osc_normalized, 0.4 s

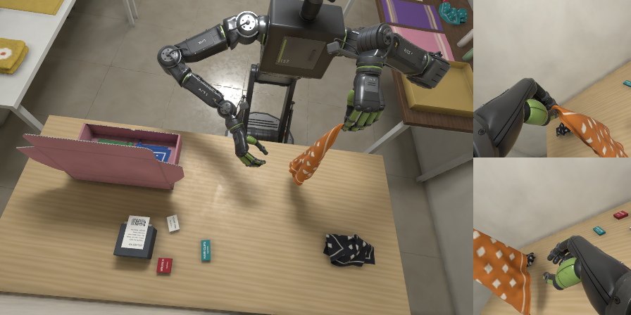R 507 -107 218, 24 89 -38, 97 -26 2, 26, tips 15 26 125, 21 67 126, 4 67 125, -13 68 121, -28 70 109. L 525 72 506, 34 1 -94, -94 1 -34, 0, tips 13 -38 125, 20 -51 126, 4 -47 126, -13 -47 122, -28 -49 109. Base. Camera 932 -258 1082, -43 6 -90, -8 99 10

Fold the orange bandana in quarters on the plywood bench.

[-0.013, -0.004, -0.062, 0.051, -0.006, -0.026, 0.47, 0.000, 0.000, 0.000, 0.000, 0.000, 0.000, 0.000, 0.000, 0.000, 0.000, 0.000, 0.000, 0.000, 0.000, 0.000, 0.000, 0.000, 0.000, 0.000, 0.000, 0.000, 1.00, 0.000, 0.000, 0.000, 0.000, 0.000, 0.000, 0.000, 0.000, 0.000, 0.000, 0.000, 0.000, 0.000, 0.000, 0.000, 0.000, 0.000, 0.000]
